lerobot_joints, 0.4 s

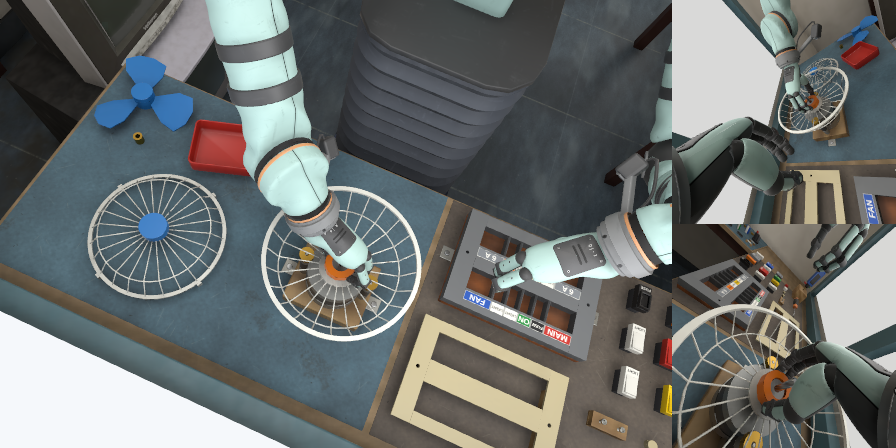R joints 108 26 -137 82 32 16 72, 513 -17 136, 1 0 -100, 32 95 1, 34, tips 12 15 105, 21 61 105, 5 63 105. L joints 34 29 -4 111 96 -120 25, 475 183 244, 0 0 -100, -61 79 -1, 21, tips 12 -23 104, 20 -56 106, 5 -56 105. Torso joints 298. Base. Camera 714 -15 756, -38 -5 -93, -38 92 11
{"right_j1.pos": 108.0, "right_j2.pos": 25.7, "right_j3.pos": -136.8, "right_j4.pos": 81.6, "right_j5.pos": 31.9, "right_j6.pos": 16.0, "right_j7.pos": 71.8, "right_grip.pos": 43, "right_thumb_x.pos": 12.2, "right_thumb_y.pos": 15.1, "right_thumb_z.pos": 104.6, "right_index_x.pos": 21.1, "right_index_y.pos": 61.3, "right_index_z.pos": 105.2, "right_middle_x.pos": 5.3, "right_middle_y.pos": 62.9, "right_middle_z.pos": 105.2, "left_j1.pos": 34.3, "left_j2.pos": 29.3, "left_j3.pos": -4.2, "left_j4.pos": 110.6, "left_j5.pos": 96.4, "left_j6.pos": -119.9, "left_j7.pos": 24.5, "left_grip.pos": 26, "left_thumb_x.pos": 12.1, "left_thumb_y.pos": -22.6, "left_thumb_z.pos": 104.3, "left_index_x.pos": 19.9, "left_index_y.pos": -56.3, "left_index_z.pos": 105.5, "left_middle_x.pos": 5.4, "left_middle_y.pos": -56.5, "left_middle_z.pos": 105.2, "t1.pos": 297.8, "forward.pos": 0.0, "left.pos": 0.0, "turn_left.pos": 0.0}

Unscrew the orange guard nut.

{"right_j1.pos": 97.4, "right_j2.pos": 18.3, "right_j3.pos": -128.1, "right_j4.pos": 50.1, "right_j5.pos": -19.8, "right_j6.pos": 69.1, "right_j7.pos": 50.6, "right_grip.pos": 24, "right_thumb_x.pos": 17.4, "right_thumb_y.pos": 49.8, "right_thumb_z.pos": 91.6, "right_index_x.pos": 18.3, "right_index_y.pos": 46.6, "right_index_z.pos": 101.2, "right_middle_x.pos": 5.0, "right_middle_y.pos": 48.2, "right_middle_z.pos": 99.7, "left_j1.pos": 34.0, "left_j2.pos": 29.1, "left_j3.pos": -4.0, "left_j4.pos": 110.7, "left_j5.pos": 96.4, "left_j6.pos": -120.0, "left_j7.pos": 24.4, "left_grip.pos": 27, "left_thumb_x.pos": 12.2, "left_thumb_y.pos": -22.2, "left_thumb_z.pos": 104.4, "left_index_x.pos": 19.9, "left_index_y.pos": -56.5, "left_index_z.pos": 105.6, "left_middle_x.pos": 5.5, "left_middle_y.pos": -56.7, "left_middle_z.pos": 105.3, "t1.pos": 298.5, "forward.pos": -0.1, "left.pos": 0.0, "turn_left.pos": 0.0}
